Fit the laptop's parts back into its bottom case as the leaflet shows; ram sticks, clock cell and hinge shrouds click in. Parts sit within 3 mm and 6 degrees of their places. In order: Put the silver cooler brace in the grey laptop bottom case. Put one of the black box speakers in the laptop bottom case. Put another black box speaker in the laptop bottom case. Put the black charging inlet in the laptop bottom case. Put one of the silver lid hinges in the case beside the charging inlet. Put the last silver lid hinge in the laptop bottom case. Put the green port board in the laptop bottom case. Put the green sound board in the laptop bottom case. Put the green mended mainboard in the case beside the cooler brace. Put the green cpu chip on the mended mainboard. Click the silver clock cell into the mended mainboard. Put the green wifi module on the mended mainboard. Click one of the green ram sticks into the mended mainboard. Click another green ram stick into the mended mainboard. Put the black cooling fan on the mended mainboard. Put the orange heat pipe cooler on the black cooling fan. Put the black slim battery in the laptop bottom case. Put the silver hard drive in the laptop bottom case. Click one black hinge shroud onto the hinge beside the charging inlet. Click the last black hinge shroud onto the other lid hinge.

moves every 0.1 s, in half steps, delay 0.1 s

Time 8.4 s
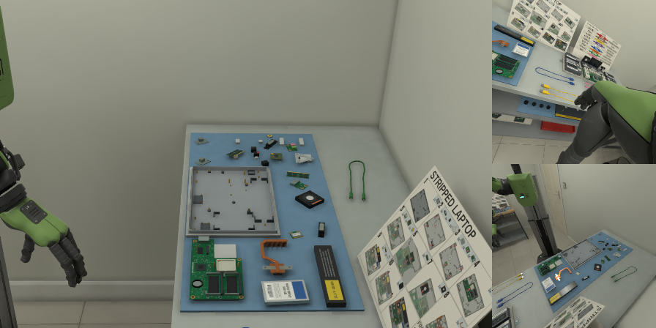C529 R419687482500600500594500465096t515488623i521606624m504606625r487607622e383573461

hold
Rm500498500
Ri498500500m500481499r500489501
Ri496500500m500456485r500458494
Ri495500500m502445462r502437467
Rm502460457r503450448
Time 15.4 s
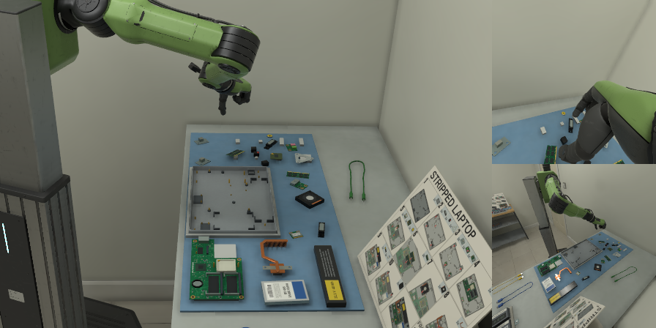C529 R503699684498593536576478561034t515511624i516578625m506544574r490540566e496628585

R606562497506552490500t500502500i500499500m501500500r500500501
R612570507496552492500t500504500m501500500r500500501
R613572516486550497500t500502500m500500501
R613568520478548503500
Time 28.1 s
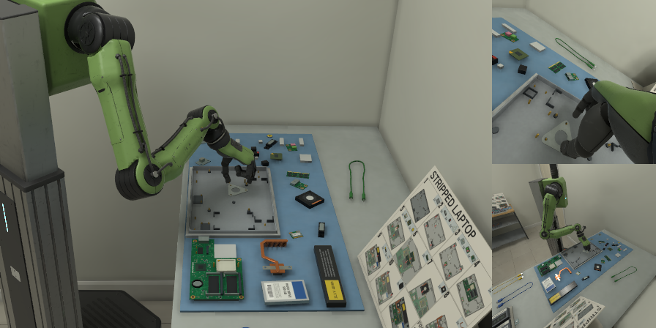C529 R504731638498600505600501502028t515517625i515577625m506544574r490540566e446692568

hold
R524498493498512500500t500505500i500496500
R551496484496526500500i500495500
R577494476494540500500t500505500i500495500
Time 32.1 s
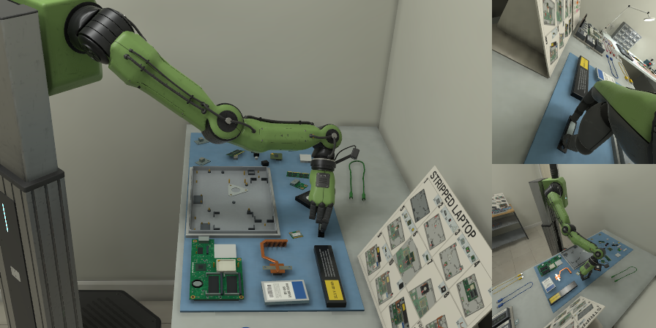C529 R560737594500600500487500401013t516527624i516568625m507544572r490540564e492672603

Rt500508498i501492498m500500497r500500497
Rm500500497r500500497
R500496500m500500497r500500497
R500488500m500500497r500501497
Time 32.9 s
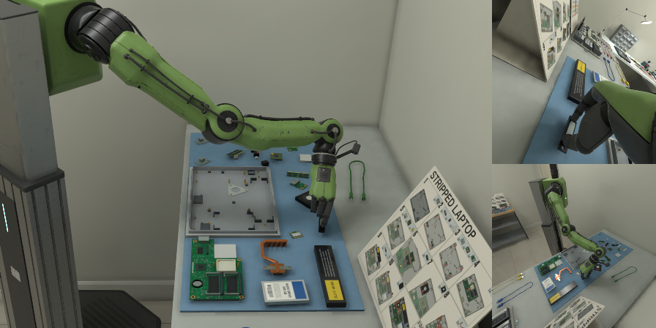C529 R560731594498600498487498401013t515527624i516568625m507544565r490542557e493672602

R500478502
Rm500501499r500501499
hold
hold
R500496500
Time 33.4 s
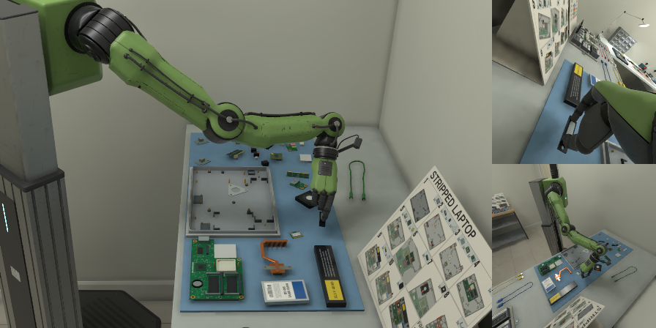C529 R560728594497600498487498401014t515527624i516568625m507545563r490543556e493671602

R500486500e500488500
R500472500e500472500
R500460500e500460500
R498450500e500456498
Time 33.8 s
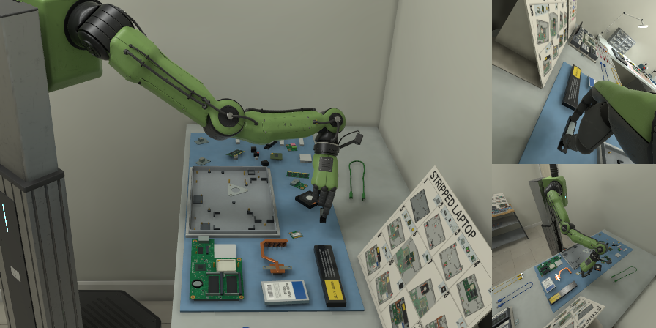C529 R560723594497600498487498401014t515527624i516568625m507545563r490543555e493666601

R498446500e500454498
R500450500e500454498
R500454500e500456500
R500458500e500456500
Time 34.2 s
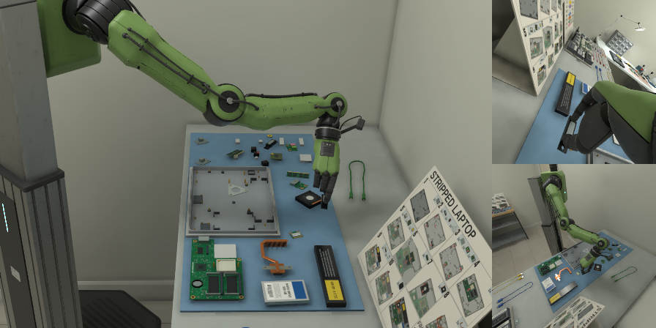C529 R560712594497600498487497401014t515527624i516568625m507545563r490543555e493656601

R498456500e500456500
R498454500e500456500
R500454500e500456500
R500456500e500456500
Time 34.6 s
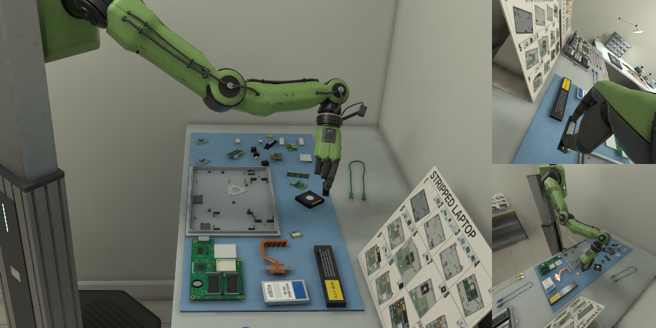C529 R560704594497600498487497401014t515527624i516568625m507545563r490543555e493649601

R500456500e500456500
R498462500e500458502
R498472502e500462504
R498486502e500478502
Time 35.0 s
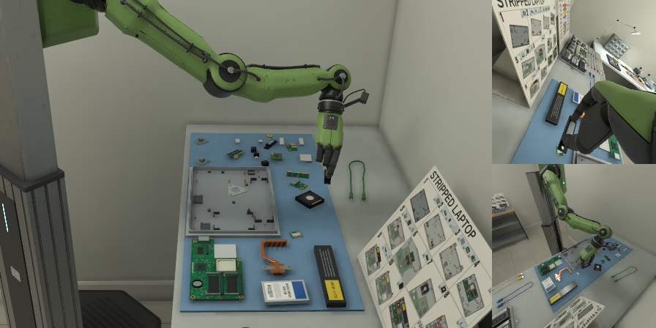C529 R560695594497600498487498401014t515527624i516568625m507545563r490543555e493638601

R500496500
hold
hold
hold
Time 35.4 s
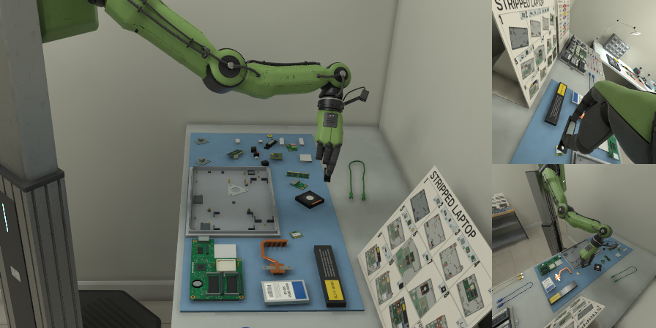C529 R560695594497600498487498401014t515527624i516568625m507545563r490543555e493637602

R492510498496488500500
R484524495494474500500
R476536493492462500500
R472540491492454498500
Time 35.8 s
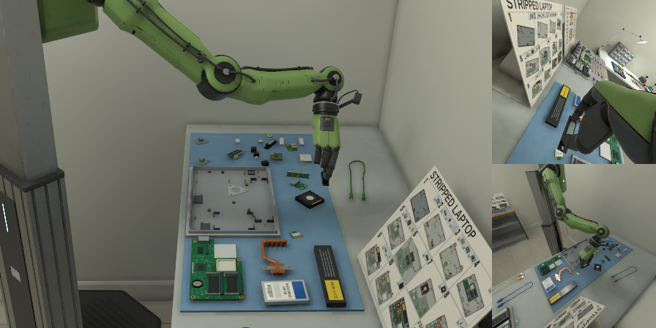C529 R557699592498600494504494400014t515527624i516568625m507545563r490543555e488643596

R469542488492450498500
R466540490492450500500
R464536492494450500500
R464536492494448502500
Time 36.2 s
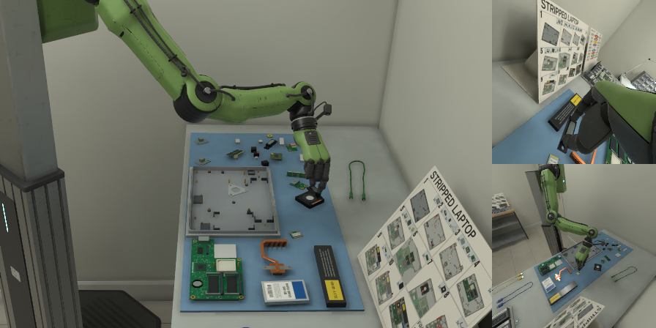C529 R551707590502599488535488407014t515527624i516568625m507545563r490543555e478648585

R464534492496448502500
R462532492496450502500
R460530492498450504500
R460530492498448504500
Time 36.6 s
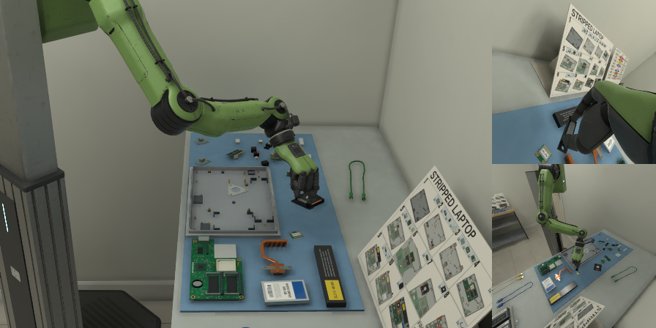C529 R542714587506599486570486430014t515527624i516568625m507545563r490543555e466648567

R460528494498448506500
R458526494498450506500
R458526494500450508500
R456526492500448508500
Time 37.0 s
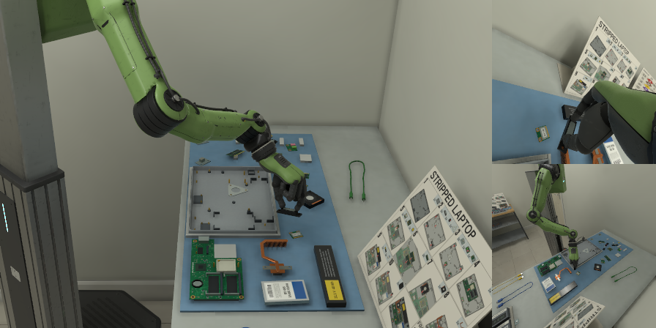C529 R534720586506599486592489462014t515527624i516568625m507545563r490543555e459641555

R454524492502450510500
R452522492502450510500
R452520492504450510500
R450518490503450512500
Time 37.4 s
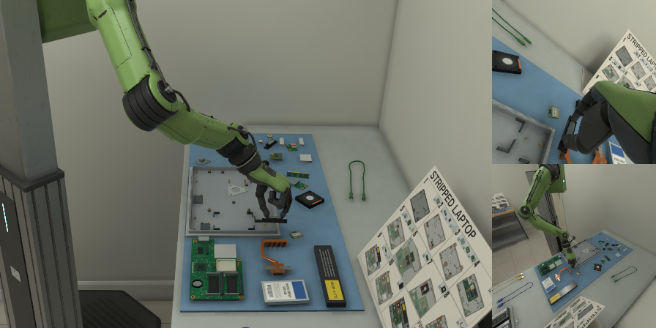C529 R525724584504599489600496498014t515527624i516568625m507545563r490543555e457632546

R449516487505450512500
R449514487507450512500
R447512487509452512500
R447508485509454512500
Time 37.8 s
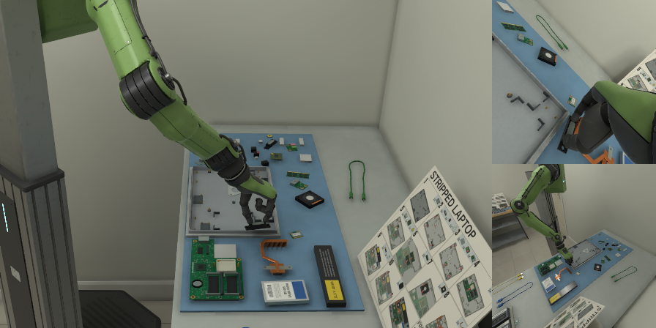C529 R514727581498600494594504534014t515527624i516568625m507545563r490543555e457623541

R453504486510462510500
R464502490508472508500
R480500495506486504500
hold
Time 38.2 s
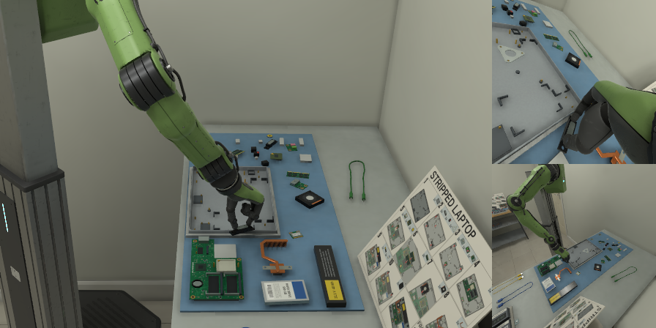C529 R506728579493600498584507553014t515527624i516568625m507545563r490543555e457619539

R498498500
hold
R500500500500500500500
hold
B499500502
B497500508
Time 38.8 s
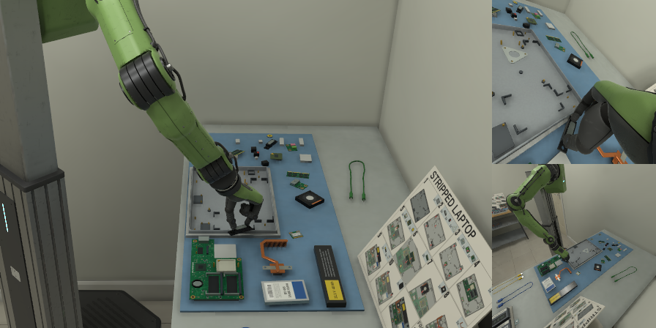C529 R506728579493600499584507553014t515527624i516568625m507545563r490543555e457619539

B493500518
B489500528
R498498502 B485500537
B482499546
